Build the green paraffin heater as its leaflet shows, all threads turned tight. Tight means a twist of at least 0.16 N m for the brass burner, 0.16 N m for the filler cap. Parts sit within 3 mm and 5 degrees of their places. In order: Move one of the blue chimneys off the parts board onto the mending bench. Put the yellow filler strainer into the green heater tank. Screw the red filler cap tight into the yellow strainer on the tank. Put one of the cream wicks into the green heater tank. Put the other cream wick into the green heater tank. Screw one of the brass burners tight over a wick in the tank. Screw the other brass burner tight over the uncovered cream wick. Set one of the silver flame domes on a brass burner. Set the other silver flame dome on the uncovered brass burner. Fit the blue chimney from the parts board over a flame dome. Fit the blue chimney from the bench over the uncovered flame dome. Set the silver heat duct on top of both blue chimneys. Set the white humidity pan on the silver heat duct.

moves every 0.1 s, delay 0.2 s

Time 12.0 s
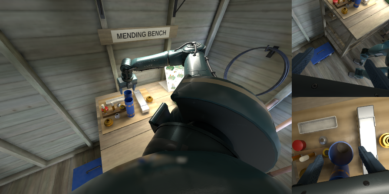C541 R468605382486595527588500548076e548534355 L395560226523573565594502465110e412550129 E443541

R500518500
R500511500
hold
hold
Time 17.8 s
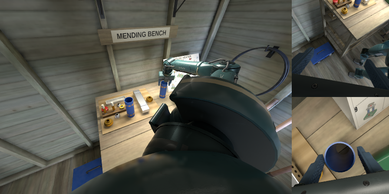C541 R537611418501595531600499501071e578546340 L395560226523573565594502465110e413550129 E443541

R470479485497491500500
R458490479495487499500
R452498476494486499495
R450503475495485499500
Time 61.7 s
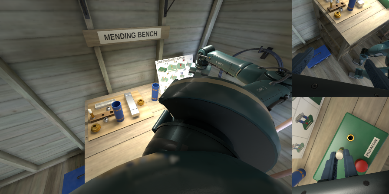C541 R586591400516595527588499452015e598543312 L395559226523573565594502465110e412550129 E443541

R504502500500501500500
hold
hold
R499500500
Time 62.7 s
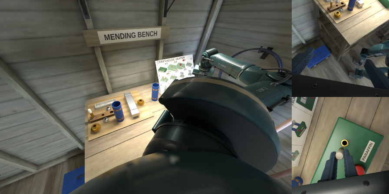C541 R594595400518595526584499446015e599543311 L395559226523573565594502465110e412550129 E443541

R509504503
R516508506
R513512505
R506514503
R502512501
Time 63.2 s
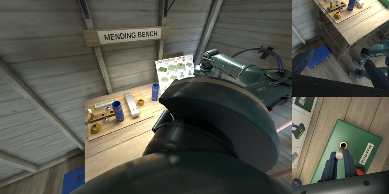C541 R597596401518595526584499446015e598543312 L395559226523573565594502465110e413550129 E443541

R501512500e500505499
R500514499e500506499
R500517500e499507501
R500518500
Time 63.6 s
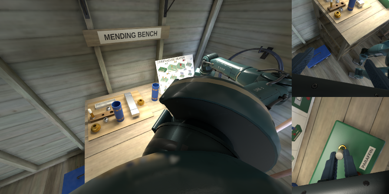C541 R599601402518595526584499446015e598544313 L395559226523573565594502465110e412550129 E443541

R500517500
R500509500
R500503500
hold
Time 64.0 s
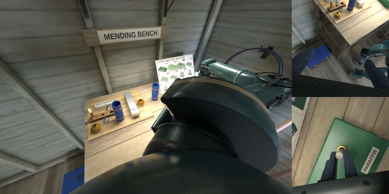C541 R599609402518595526584499446015e597546313 L395559226523573565594502465110e412550129 E443541

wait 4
R501499500
hold
hold
hold
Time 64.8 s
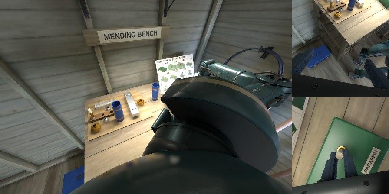C541 R599609402518595526584499446015e597546313 L395559226523573565594502465110e412550129 E443541

R500507500
R500514500
R500519500
R500519500
R500517500
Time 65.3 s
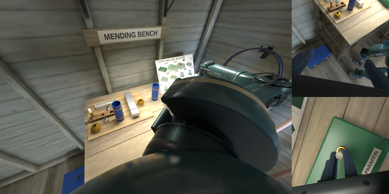C541 R599612402518595526584499446015e597547314 L395559226523573565594502465110e412550129 E443541

R500514500e498508502
R500509500
hold
R500501500
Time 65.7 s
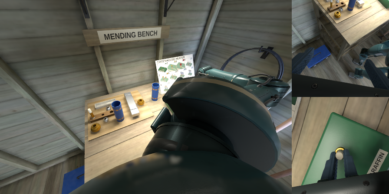C541 R599619402518595526584499446015e596549315 L395559226523573565594502465110e412550129 E443541

hold
R500501500500500500513
hold
hold
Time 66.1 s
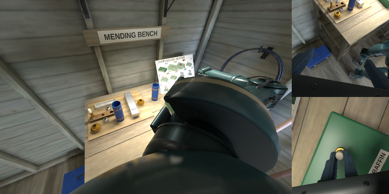C541 R599620402518595526584499446015e596550315 L395559226523573565594502465110e412550129 E443541

hold
hold
hold
R496488499500499500500
R489476497500498500500
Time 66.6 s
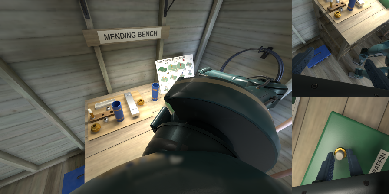C541 R599620402518595527584499446028e596550314 L395559226523573565594502465110e412550129 E443541

R475470494500494500500
R462472491500491500500e504494493
R453476489500489500500
R450482488500488500500
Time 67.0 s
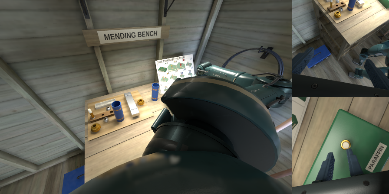C541 R594612401517595527587499450028e598547313 L395559226523573565594502465110e412550129 E443541

R449486487499488500500
R447488487499487501503e498498505
R446490487500487501500e497501507
R446491488500487500500e496500510
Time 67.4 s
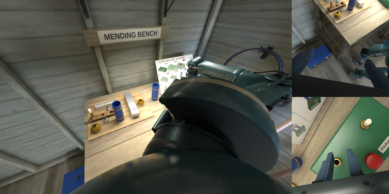C541 R570603394512595530595498468028e599544311 L395559226523573565594502465110e412550129 E443541

R446493487500487500500e493498515
R446494487500487501500e491497518
R447495487499487500500e489498521
R446495486499487500500e486499524
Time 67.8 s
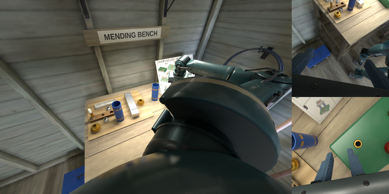C541 R547600388505595532599499486031e596544316 L395559226523573565594502465110e412550129 E443541

R445496487500487501500e483498526
R445497486500487501500e481498527
R445497486500487500500e477496530
R446497487500487500500e472496531
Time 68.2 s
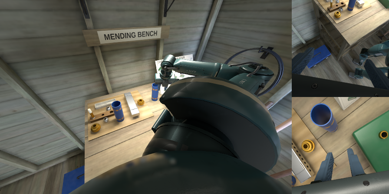C541 R524598382499595531600499506031e591543326 L395559226523573565594502465110e412550129 E443541

R445498486500487500500
R446499486500487501500
R445499486500487501500
R446499487500487500503
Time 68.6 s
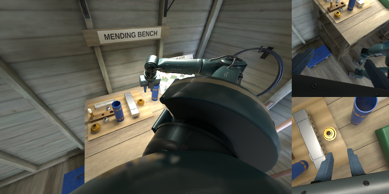C541 R500597376493595531597499525031e579541339 L395559226523573565594502465110e412550129 E443541

R445500486500487500500
R446501486500487500500
R446500486500487501500
R446501486500487501500
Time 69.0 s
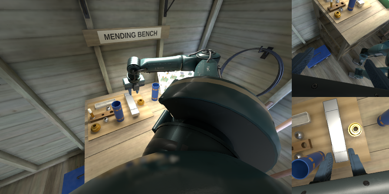C541 R480598370488595529591499540034e562539350 L395559226523573565594502465110e412550129 E443541

R446502486500487500500e452495512
R445502486500487500500e450494509
R446502486500487500500e450495505
R446503486500487501500
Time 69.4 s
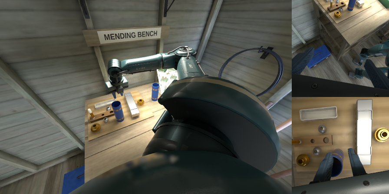C541 R457599364483595525582500557034e541538357 L395559226523573565594502465110e412550129 E443541

R447503486500487501500
R446505486500487501500
R448508486500487500500
R451509487500488500503
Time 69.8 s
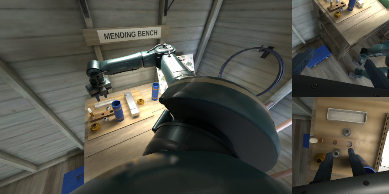C541 R431599357477595521568500574034e520536358 L395558226523573565594502465110e412550129 E443541

R461510489500491500500
R474510493500494501500
R487507497
hold
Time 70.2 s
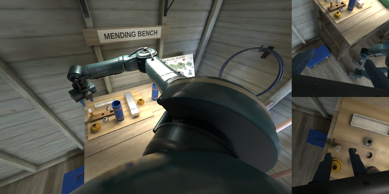C541 R413604351475595517556500583037e502538354 L395558226523573565594502465110e412550129 E443541

hold
hold
R501500500500499500500
hold
R500500500500500500500
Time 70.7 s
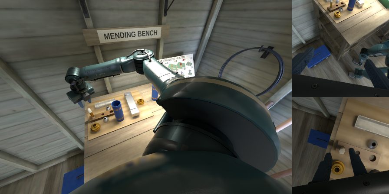C541 R410605351474595516554501584037e499539353 L395558226523573565594502465110e412550129 E443541

hold
hold
R500510500
R500519500
R500527500
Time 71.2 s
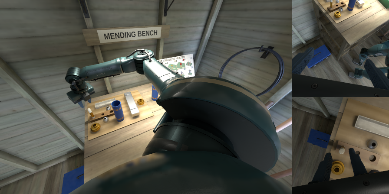C541 R410605351474595516554501584037e499539353 L395558226523573565594502465110e412550129 E443541

R500528500
R501525500
R500519501
R500511500
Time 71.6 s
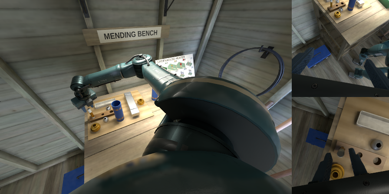C541 R411615351474595516554501584037e498544352 L395558226523573565594502465110e412550129 E443541

hold
R500500500
R500499501500500500473
hold
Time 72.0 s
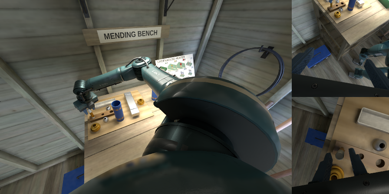C541 R411620351474595516554501584037e497547352 L395558226523573565594502465110e412550129 E443541

hold
hold
hold
hold
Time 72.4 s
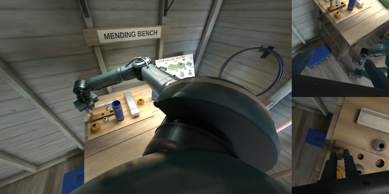C541 R411620351474595516554501584015e497546352 L395558226523573565594502465110e412550129 E443541

R500500500500500500494
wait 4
R500488499
R500475500e503486502
R504465502500501500500e507480504
R511465506500503500500
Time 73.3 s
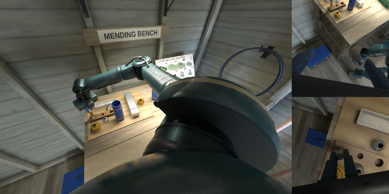C541 R411617351474595516554501584015e498546352 L395558226523573565594502465110e412550129 E443541

R524469512500506499500
R536473519500510499500
R544480521499512499500
R547485521499512499500
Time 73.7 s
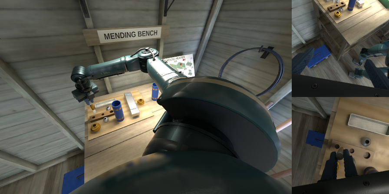C541 R416604354475595518558500582015e503538355 L395558226523573565594502465110e412550129 E443541

R548488520499512499500
R549490519499512499500
R550491518500513499500
R551492518500513499500
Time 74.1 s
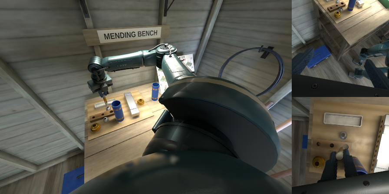C541 R435597363479595521571500570015e521536358 L395558226523573565594502465110e412550129 E443541

R551494517500513500500e544498494
R552494516500513500500
R552495515500513499500
R551495514499513499500
